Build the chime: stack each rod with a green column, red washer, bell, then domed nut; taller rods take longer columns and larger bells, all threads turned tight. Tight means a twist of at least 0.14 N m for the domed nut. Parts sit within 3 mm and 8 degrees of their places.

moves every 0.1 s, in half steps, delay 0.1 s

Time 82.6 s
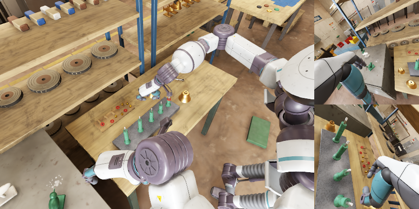C551 R493719438509596527401511495019t525531634i525585636m508555593e600653502 L477642297500600500599500490119t521514652i530370654m506370654e541646202

R402534464499490506500
R402536464498490508500
R402536464498490508500
R402536464499490506500
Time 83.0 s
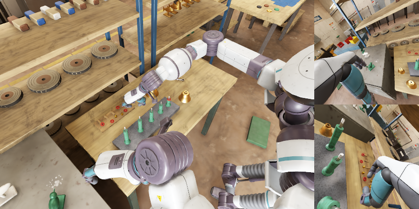C551 R472726431505596527401508488019t525531634i525585636m508555593e584658492 L477642297500600500599500490119t521514652i530370654m506370654e541646202

R401534465499490506500
R402536464500490508500
R402536464500490508500
R403534466499490506500
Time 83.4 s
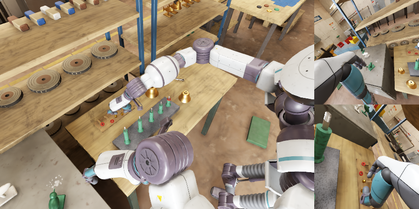C551 R451733424500596526402505481019t525531634i525585636m508555593e570663479 L477642297500600500599500490119t521514652i530370654m506370654e541646202

R407532467499490506500
R420530472499492506500
R437524478499494506500
R458514488499496506500
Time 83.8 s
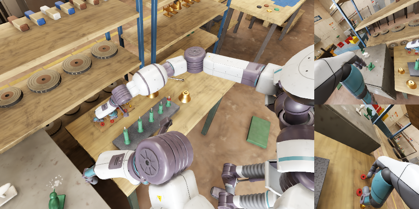C551 R431739417496597525403503474019t525531634i525585636m508555593e557667464 L477642297500600500599500490119t521514652i530370654m506370654e541646202

R477508495
R490506500501498504500
R496504499
R498502500
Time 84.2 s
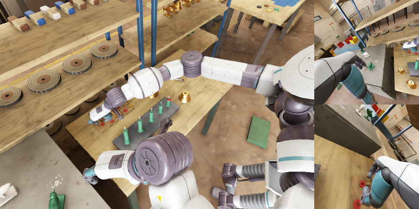C551 R425741415493597525404500472019t525531634i525585636m508555593e554668459 L477642297500600500599500490119t521514652i530370654m506370654e541646202

R498500500500500500500
hold
hold
hold
